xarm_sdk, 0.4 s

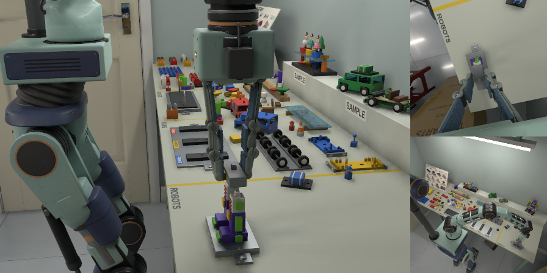R 298 -545 116, 0 1 -100, 100 0 0, 26. Base. Camera 183 -1118 349, 13 94 -32, 99 -14 -1
arm.set_servo_cartesian([298.2, -544.8, 115.9, 179.9, -0.4, 90.0])
arm.set_gripper_position(159)
base.move(0.0, 0.0, 0.0)

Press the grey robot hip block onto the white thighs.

arm.set_servo_cartesian([298.6, -544.5, 111.1, 179.8, 0.1, 89.8])
arm.set_gripper_position(87)
base.move(0.0, 0.2, 0.0)
